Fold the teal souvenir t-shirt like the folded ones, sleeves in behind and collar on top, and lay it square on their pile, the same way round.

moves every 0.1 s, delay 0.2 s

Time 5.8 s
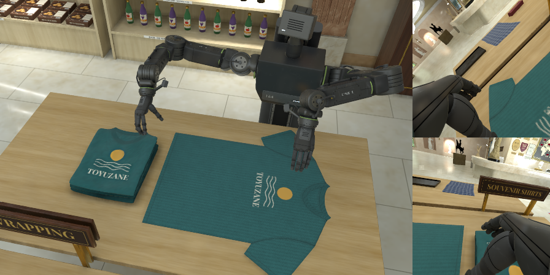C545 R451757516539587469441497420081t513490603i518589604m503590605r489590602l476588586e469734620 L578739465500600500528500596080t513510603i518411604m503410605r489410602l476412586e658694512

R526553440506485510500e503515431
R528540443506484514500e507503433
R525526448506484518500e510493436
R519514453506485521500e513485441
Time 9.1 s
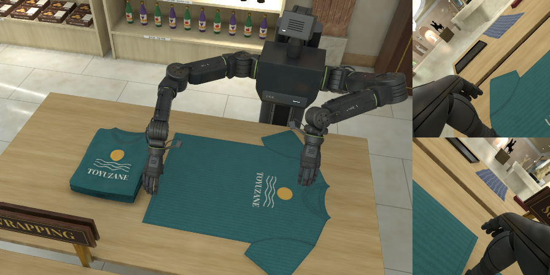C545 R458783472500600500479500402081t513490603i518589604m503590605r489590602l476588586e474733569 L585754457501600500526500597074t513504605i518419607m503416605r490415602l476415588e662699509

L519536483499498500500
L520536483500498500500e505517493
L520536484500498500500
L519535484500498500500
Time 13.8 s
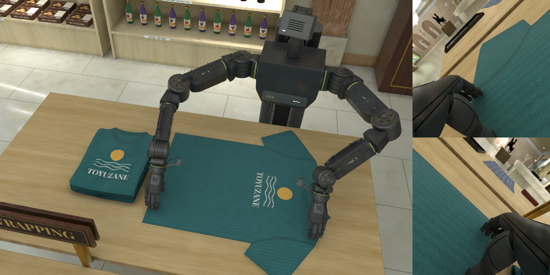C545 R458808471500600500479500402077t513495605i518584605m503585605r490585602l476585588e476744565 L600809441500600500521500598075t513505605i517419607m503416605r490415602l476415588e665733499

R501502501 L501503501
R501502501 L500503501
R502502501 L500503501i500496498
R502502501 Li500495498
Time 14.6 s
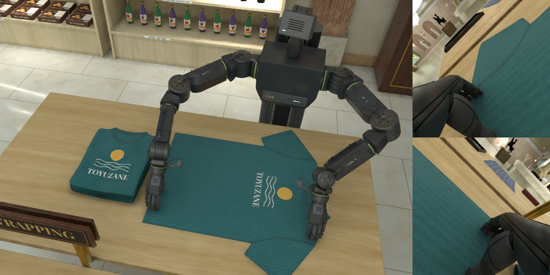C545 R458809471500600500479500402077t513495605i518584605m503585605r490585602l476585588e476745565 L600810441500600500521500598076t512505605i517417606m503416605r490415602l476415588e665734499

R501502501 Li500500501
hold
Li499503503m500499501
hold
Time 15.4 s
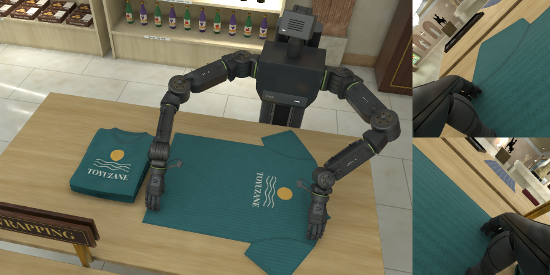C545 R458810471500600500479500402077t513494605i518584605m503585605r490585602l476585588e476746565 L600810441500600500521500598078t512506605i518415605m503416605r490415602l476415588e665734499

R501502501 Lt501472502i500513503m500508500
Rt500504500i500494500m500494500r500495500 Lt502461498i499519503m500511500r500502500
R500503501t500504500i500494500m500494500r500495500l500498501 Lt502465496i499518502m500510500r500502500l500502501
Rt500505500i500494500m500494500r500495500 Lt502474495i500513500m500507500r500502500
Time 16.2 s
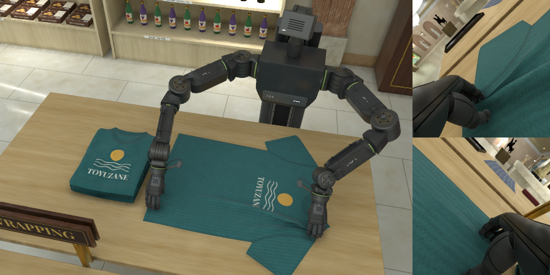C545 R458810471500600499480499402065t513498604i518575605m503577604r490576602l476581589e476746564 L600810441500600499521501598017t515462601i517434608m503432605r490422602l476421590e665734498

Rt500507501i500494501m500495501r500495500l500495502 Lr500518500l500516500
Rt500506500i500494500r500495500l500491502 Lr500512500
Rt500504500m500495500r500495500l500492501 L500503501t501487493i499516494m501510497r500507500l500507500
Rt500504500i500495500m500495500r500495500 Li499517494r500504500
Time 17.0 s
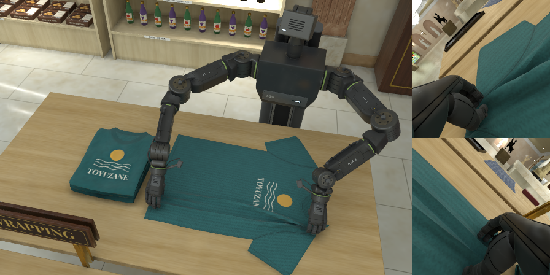C545 R458810471500600499480499402049t513505605i518566605m504567605r490564602l477569592e476746564 L600810441500600500520500598000t515458598i517445605m503446604r489448603l477448592e665734498

Rt499506500i500495500m500495500r500495500l500495500 Lm500511496
Ri500495500m500496500r500495500l500495500 Lt501484491l500502500
R500502501t500506500i500495500m500496500r500495500l500495500
Rt500506500i500495500m500496500r500495500l500495500 Li501520493r500503499
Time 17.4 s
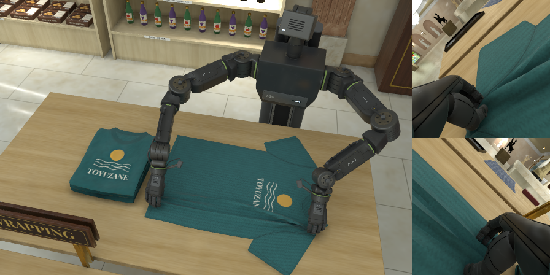C545 R458810471500600499480499402040t513509605i518561605m504562605r490558602l477562592e476746564 L600810441500600500520500598000t515459599i516445605m503447605r489449603l477450592e665734498

Rt500506500i500494500m500496500r500495500l500495500 Lm501511496
Rt500506500i500494500m500496500r500495500l500495500
Rt500506500i500494500m500496500r500495500l500495500 Lt501483490i500520492r501504499l500501500
Rt500507500i500494500m500496501r500495500l500495500 Lt501482490m500512495
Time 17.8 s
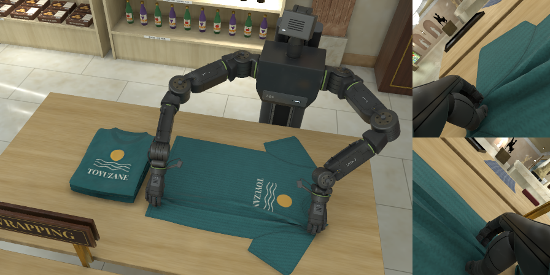C545 R458810471500600500480500402032t513513605i518557606m504557605r490552602l477556592e476746564 L600810441500600500520500598000t515459599i517445606m503448605r489450603l477451592e665734498

Rt500507500i500493500m500496501r500495500l500495500 L500503502
Rt500507499i500493499m500495500r500495500l500495500
Rt500508499i500492499m500494499r500494500l501495500 Li499521492
Rt500508499i500493499m500494499r500494500l501495500
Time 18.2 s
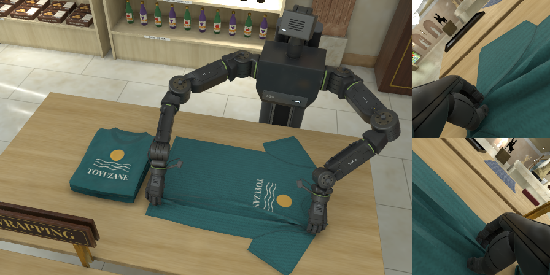C545 R458810471500600500480500402021t513518605i518551606m504553606r490546602l476550592e476746564 L600810441500600500520500598000t516459599i517445606m503448605r489451603l477452592e665734498

R500502502i499494500m500495500l500495500
Rt499505500i499494499m500496500l500495500 Ll500501500
Rt499506500i499494498m500496500l500496500
Rt499506500i500495498m500495500 Lr500503500
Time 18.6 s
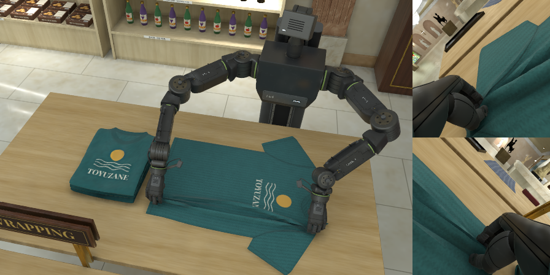C545 R458810471500600500480500402008t513524604i518544606m504546605r490540603l477544592e476746564 L600810441500600500520500598000t515459599i515446606m503449605r490451603l477452592e665734498

Rt500502499i500498499
R500503501i500499500m500495500l500499500 L501504501t502481489
Rt500511497i499495498m500499499
Rt502525492i498489495m500496497
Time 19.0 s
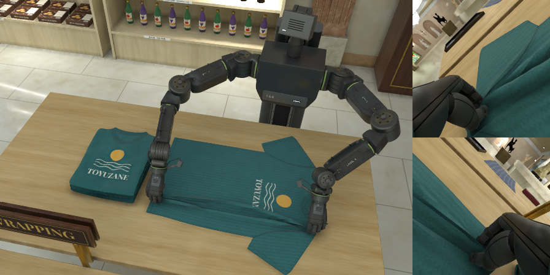C545 R458810471500600500480500402004t513525605i518543606m504542606r490539603l477540592e476746565 L600810441500600500520500598000t515459599i514446606m503449605r489452603l477453592e665734498

Rt504536484i498482491m500494495 L501503501
Rt504537481i498480490m501492495
Ri500480490
Rm501491495 L501504501
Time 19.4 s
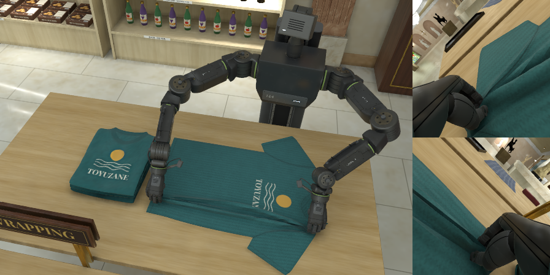C545 R458810471500600500480500402001t513528605i516543605m503541605r490539603l476540592e476746564 L600810441500600500520500598000t515459599i514446606m503449605r489452603l477453592e665734498

Rt504535481
hold
L501503501
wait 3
L501504501
hold
hold
L501503501
hold
hold
R500503501 L501504501
hold
L501503501
hold
hold
L501504501
hold
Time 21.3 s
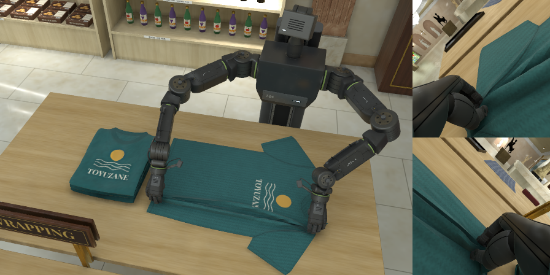C545 R458810471500600500480500402001t514529604i517543606m507542605r490539603l477540592e476746565 L600810441500600500520500598000t515459599i514446606m503449605r489452603l477453592e665734498

hold
L501503501
hold
hold
L501504501
hold
hold
L501503501
hold
hold
L501504501
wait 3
R500501501 L501502501
R500499501 L502500502
R500494502 L502495502
R500489503500501500500 L502490503
R501483505 L502484505500501500500
R501478507 L503479507m501511495
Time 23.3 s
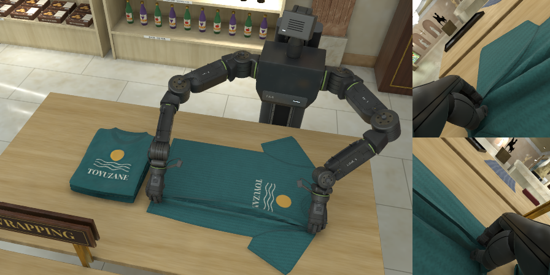C545 R458809471500600500479500402001t514529604i517543606m507542605r490539603l477540592e476746565 L600809441500600501520499598000t515459600i514446606m503449605r489452603l477453592e665734499

R502475510 L503476510499501500500
R502473512499500500500 L503474512499500500500
R502473516 L504473516m501511495
R503473519499500500500 L504473519499500500500r500502499e513485508
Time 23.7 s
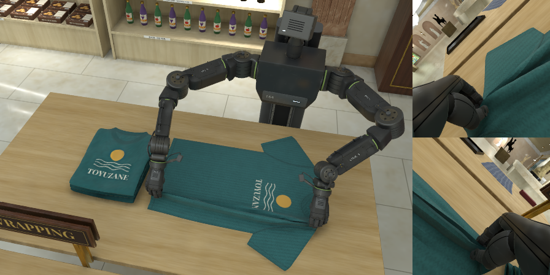C545 R458802473500600500479500402001t514529604i518543606m507542605r490539603l477540592e474742568 L601803443500600500521500598000t515459600i514446606m503449605r489453603l477453592e668731500

R504474523499500500500 L505474522499500500500i502521492e513483509
R504475525499500500500 L505475523498500500500
R504475526499500500500 L506476525m501511495r500502499
R504475526499500500500 L506476526t502480488l500501500
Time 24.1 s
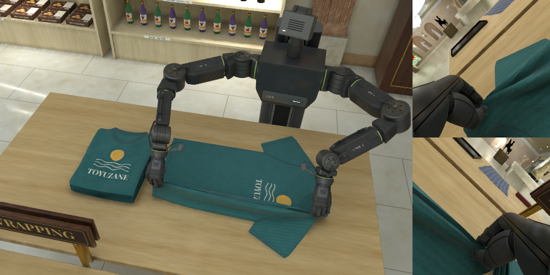C545 R459794480500600498479498402001t514529604i517543606m507542605r490539603l477540592e471739576 L602794449500600498521502598000t515459600i513446605m503450605r489453603l477453592e673726502

R505476527499500500500 L506476527499500500500
R505476527498500500500 L505476527499500501500
R505476527 L505476526
R505475526499500500500 L505476526499500500500i504521492
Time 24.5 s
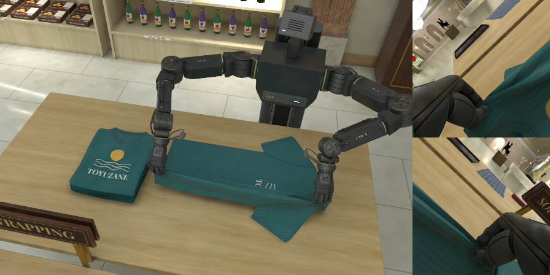C545 R461786488499600497479497402001t514529604i518543606m507542605r490539603l477540592e468736586 L604786458499600497521503598000t515460600i513447605m502450605r489454602l476454592e678722506

R505475525499500500500 L505476525499500500500
R505474524 L505475524t502479488e510488511
R504475524499500500500 L505475523499500500500m501511495r500502500e509488511
R504474523 L505474523499500500500e509489511
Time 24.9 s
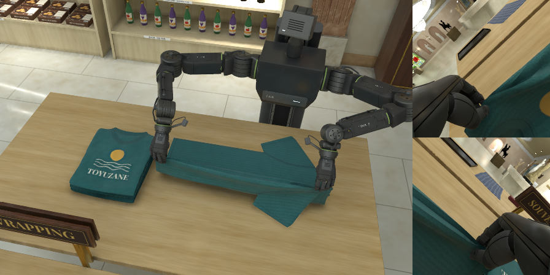C545 R462778496499600495478495403001t514529604i518543606m507542605r490539603l477540592e467736596 L606778466499600495521505598000t517460600i517447606m503450605r489454602l476454592e684719510

R504475523499499500500 L505475523499500500500i499522491l500501500e509490511
R504474523499499500500 L505474523499500500500t500478487m501512495
R505474523499500500500 L505475523499500500500r501502499
R505474523499500500500 L504475523498500500500e506487512
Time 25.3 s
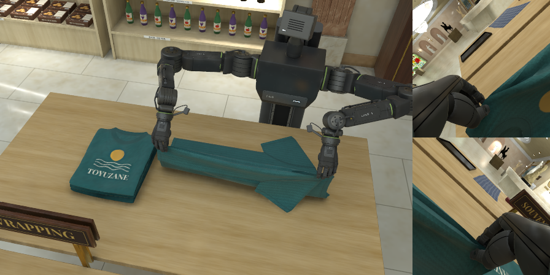C545 R464769504499600493479493403001t514529604i518543606m507542605r490539603l477540592e466735603 L608769473498600493521507598000t517460601i517446606m503450606r489455603l476454592e687715513

R505475523499500500500 L504475523e505481515
R504475523499500500500 L504475522r500502499e504477517
R504477521499500500500 L504477521499500500500e503478517
R503479519 L504480519e503482515
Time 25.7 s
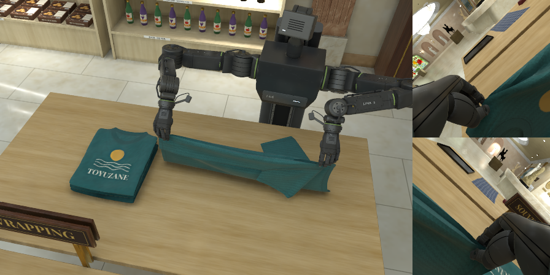C545 R466761511498600492479492403001t514529604i518543606m507542605r490539603l477540592e467736610 L609761481498600491521509597000t517459601i517446606m502451606r490455603l476455592e690711518

R503483515499500500500 L504483515e503486512
R503485512 L503486512e502489510
R503490509 L502490509e501490508
R502493507 L502494507e500492507
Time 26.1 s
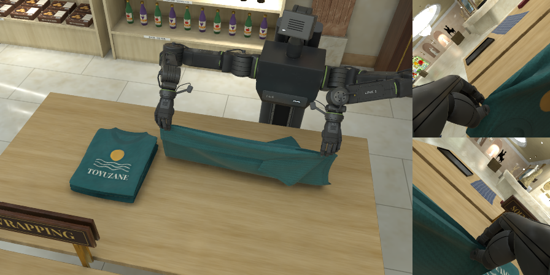C545 R467754517498600490479490403001t514529604i518543606m507542605r490539603l477540592e467736615 L610754487498600491521509597000t517459601i517446606m502451606r489455602l476455592e692705523

L501496504e500494504
Le500497502
L501499501
hold
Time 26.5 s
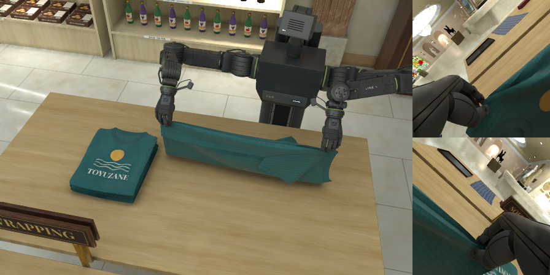C545 R467752519498600490479490403001t514529604i518543606m507542605r490539603l477540592e468737616 L611752489498600491521509597000t517459601i517446606m502451606r489455602l476455592e692702526

hold
L501499501499499501500
hold
hold
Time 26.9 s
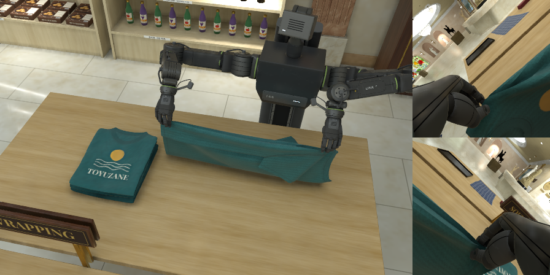C545 R467752519498600490479490403001t514529604i518543606m507542605r490539603l477540592e468737616 L611752488498600491521509597000t517459601i517446606m502451606r489455602l476455592e692702526

L501500501500500500500
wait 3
L501500501
R501501500 L501501500
R501503500 L501504500
R501506500 L501506499
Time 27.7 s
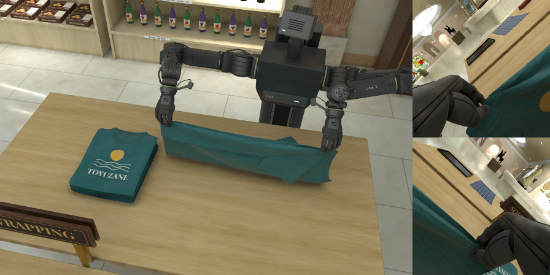C545 R467752519498600490479490403001t514529604i518543606m507542605r490539603l477540592e468737616 L611752489498600490521510597000t517459601i517446606m502451606r489455602l476455592e692702526

R500508499500500501500 L501509499
R500510498 L500511498
R500513497 L500513497
R500516496500499500500 L499515496
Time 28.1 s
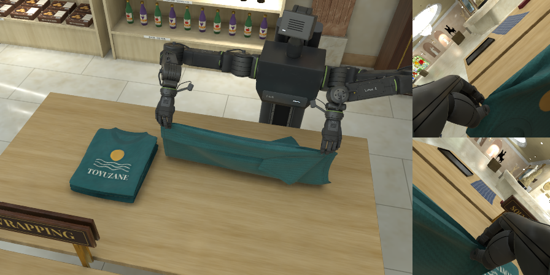C545 R467754518498600490479490403001t514529604i518543606m507542605r490539603l477540592e468737616 L611755488498600490521510597000t517459601i517446606m502451606r489455602l476455592e692702525

R499518495501499500500 L499518494
R499518493 L499519493500499500500
R499518491 L499519491501499500500e494504491
R498518489501500500500 L499519489e493503491
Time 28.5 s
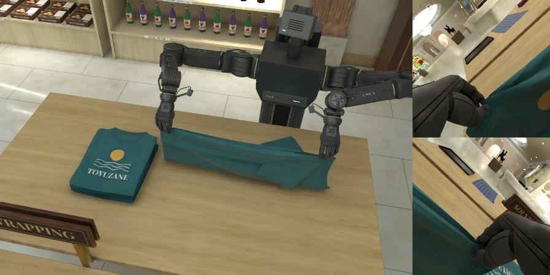C545 R467760517498600491480491403001t514529604i518543606m507542605r490539603l477540592e468737616 L610760486498600491521510597000t517459601i517446606m502451606r489455602l476455592e691704523

R498518487 L499518487502500500500
R498517486502500500500 L499518485
R498517484 L498517484502500500500
R498517483502500500500 L498517483
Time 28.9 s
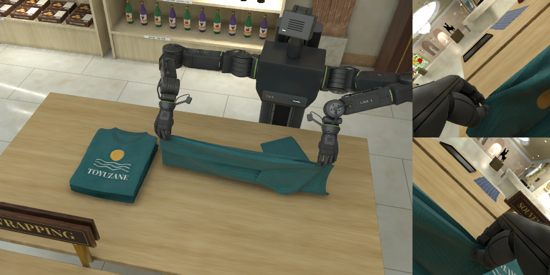C545 R466766513498600492480492402001t514529604i518543606m507542605r490539603l477540592e467737613 L609767482498600492520508598000t517459601i517446606m502451606r489455602l476455592e688705520

R498516482e501494481 L498516482501500500500
R498516482501500500500 L499516482501500500500e495516487
R498516483501500500500 L499517483501500500500
R498517484502500500500 L499518484502500500500
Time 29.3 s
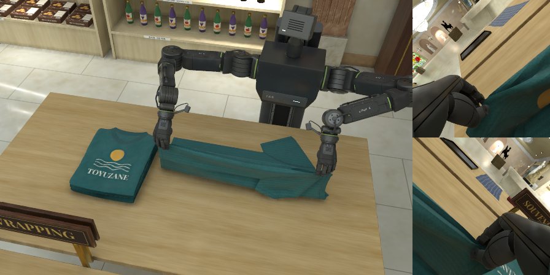C545 R464773507499600495480495402001t514529604i517543606m507542605r490539603l477540592e467736608 L608772476499600494520506598000t517459601i517446606m502451606r489455602l476455592e686708516

R498517485502500500500 L498518484502500500500
R498518485502500500500 L498518485502500500500e493514489
R498519486502500500500 L498519485502500500500e495518489
R499519486502500500500 L499519486502500500500e493518489
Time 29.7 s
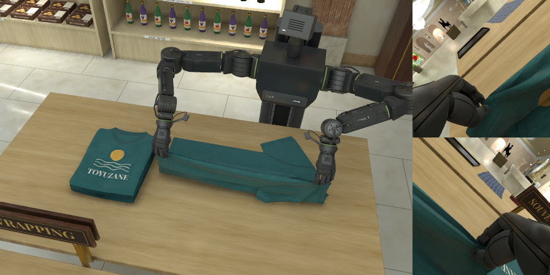C545 R463779501499600497480497402001t514529604i517543606m507542605r490539603l477540592e466735601 L607779470499600497520503598000t517460601i517446606m502451606r489455602l476455592e683712512

R499519486502501500500 L499519486502500500500
R498518486502501500500 L499519486502500500500
R498518485503500500500 L498518485502500500500i500523490
R498517485 L498517484502500500500
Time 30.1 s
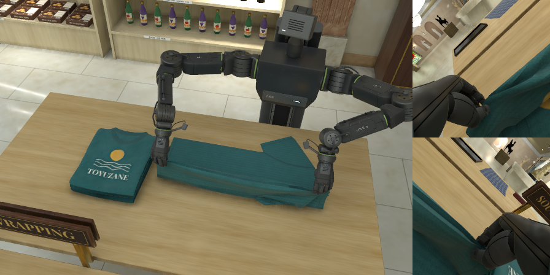C545 R462785496500600500479500402001t514529604i517543606m507542605r490539603l477540592e467735595 L606785465500600500520500598000t517460601i517446606m502451606r489455602l476455592e681718509

R498516483503500500500 L498516483503500500500
R498514482503500500500 L498515483503500499500i504522491r500501500
R498512481504500499500 L498513481504500499500
R497511480504500499500 L498511480504500499500
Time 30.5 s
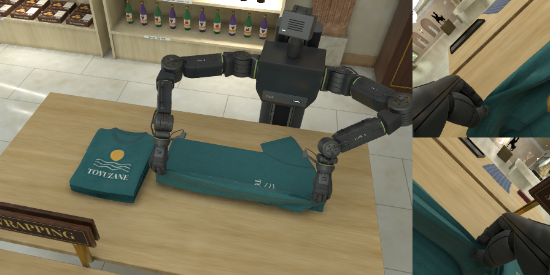C545 R461791491500600503480503402001t514529604i517543606m507542605r490539603l477540592e468736588 L604791460500600503521497598000t516460601i513447606m502452606r489457602l476455592e678721506

R497510479505500499500 L498510478504499500500
R497510479505500500500 L497510479504500500500
R498511479504500500500 L498511479504500500500t500477486l500501500e482506491
R498511480504500500500 L497512480505500499500
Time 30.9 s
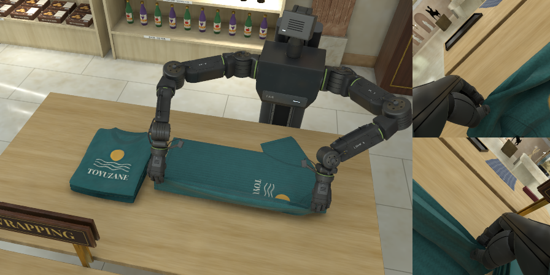C545 R459796484502600509480509402001t514529604i517543606m507542605r490539603l477540592e470737578 L603795453501600508520492598000t518460601i516447606m502452606r489457602l476455592e673723503

R498512481504500500500 L498513480504500499500
R497513482504500500500 L497513481504500499500
R498513483503501500500 L498513483503500500500m502511495
R499512485503501500500 L499512485503499500500
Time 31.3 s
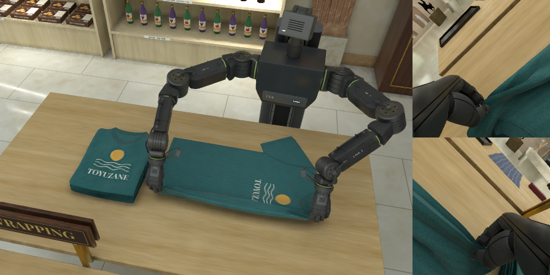C545 R458800477503599514480514403001t514529604i517543606m507542605r490539603l477540592e475739567 L601800446503599514520486597000t518460601i516447606m502452606r489457602l476456592e667725500

R499510488503500500500 L499511488
R499509490 L499509490502500500500
R499507492502500500500 L499507492502500500500
R500505494 L500506494
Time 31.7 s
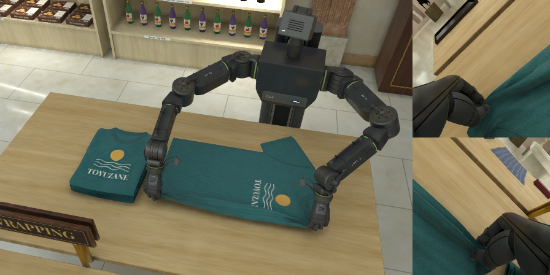C545 R457804472503598518480518404001t514529604i517543606m507542605r490539603l477540592e480743558 L600804441503598518520482596000t518460601i516447606m505451606r489457602l476456592e662729498

R501504496 L500504496
L500502498
L500501499500500500500
R501499501
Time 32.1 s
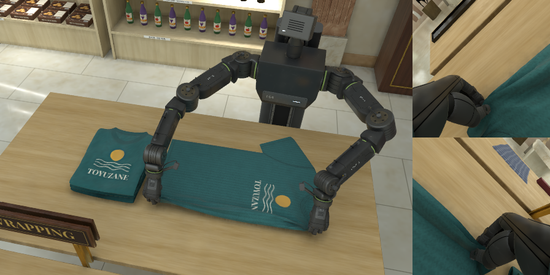C545 R456807469504598520480520404001t514529604i517543606m507542605r490539603l477540592e485746552 L600806439503598519520480596000t518460601i516447606m505451606r489457602l476456592e660732497

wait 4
Rt503535482
R501499500t502529486i499484493m498493496r499503500l499503501 L501499500t498483490i501518493m499508496r500497501l500497501
R500499499t500509496i500502499m497507500r498515502l497514502 L501499499499500500500t496503500i501503498m499494499r500488502l498487502
R501499498499500500500t498485501i501522501m498523501r498530502l499529501 L500500498t495526504i501487500m499482500r500479501l499479501
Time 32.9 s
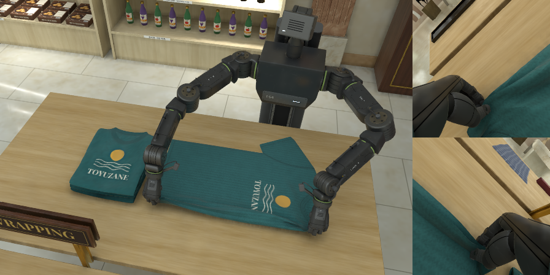C545 R456807469504598519480520404001t514529604i517543606m507542605r490539603l477540592e485746551 L600807438503598519520480596000t518460601i516447606m505451606r489457602l476456592e659732497

R501499498498500500500t499476500i501528500m498527500r500529499l501529499 L500500498498500500500t494533503i500482499m500478499r500477500l500479500
R500499499t499472500i500525498m498522499r501519498 L500500498498500500500t496533501i500480499m500482499r501485499l501485499
R500499499498500500500t500485499i500512498m499511499r502508497 L500499498498500500500t498516500i500490499m500491499r501491499l501489498
R501499499498500500500t500496500i500503499r501503499l501504499 L500499498498500500500t500505500i500497500r500495499l501494499
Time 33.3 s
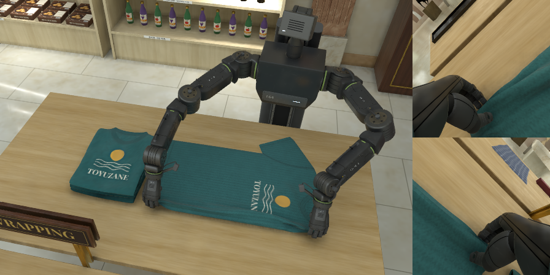C545 R456807468504598519480519404027t513521605i518560607m504561606r488564605l474564594e487746550 L600807437503598518520481596028t514478605i517438606m503437606r489439604l475437594e659732497

R501499498498500501500 L500499497498500500500l501496499
R501499498498500501500 L500499497498500500500
R501499498t500501500 L500499497498500500500t500499500
R501499498498500500500 L500500498498500500500
